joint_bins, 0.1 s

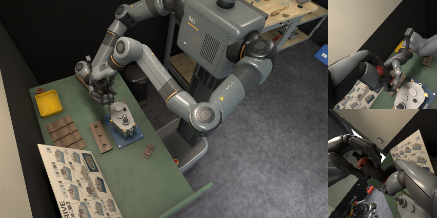R joints 25 56 -57 76 -11 67 145, 480 -131 1109, -56 83 0, 83 56 0, 5, tips 17 36 123, 24 58 125, 6 57 124, -14 58 121. L joints 68 25 -71 110 38 -80 69, 494 -152 1165, 0 -1 -100, -88 47 0, 26, tips 17 -26 123, 26 -69 124, 6 -68 124, -13 -42 57. Torso joints 843. Base. Camera 698 392 1807, -42 -39 -82, -77 63 10

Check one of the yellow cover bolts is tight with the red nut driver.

131 124 126 125 128 126 128 13 128 128 128 128 128 128 128 128 128 128 128 128 127 128 128 128 125 121 136 29 128 128 128 128 128 128 128 128 128 128 128 128 128 128 128 128
